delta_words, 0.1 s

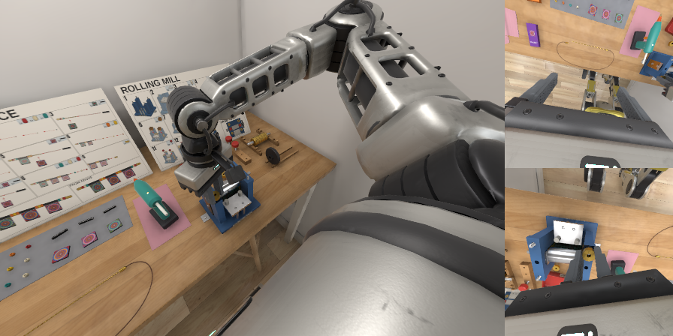R -89 331 231, 0 100 0, -48 0 -88, 21. L -353 114 18, 0 100 0, 76 0 64, 110. Base. Head -40 46. Camera 466, 0 72 69, 100 0 0

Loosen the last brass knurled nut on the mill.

R right 0 ccw 28 close 21 L right 0 B500500500
